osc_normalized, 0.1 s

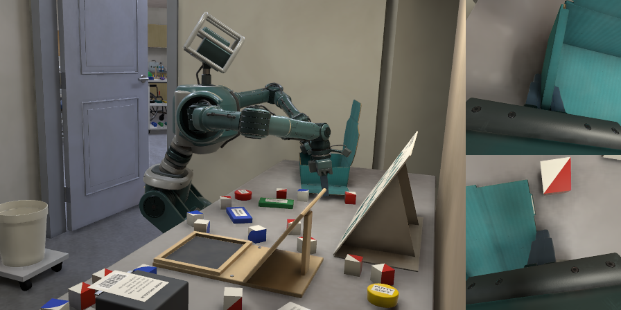R 483 -254 784, 16 0 -99, 7 -100 1, 0. L 500 169 786, 48 -1 -88, -2 -100 0, 9. Base. Camera 316 -1852 1218, -9 98 -19, 99 10 3

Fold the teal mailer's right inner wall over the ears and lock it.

[-0.006, 0.024, 0.051, -0.003, -0.031, -0.095, 0.96, 0.000, 0.000, 0.000, 0.000, 0.000, 0.000, 1.00, 0.000, 0.000, 0.000]
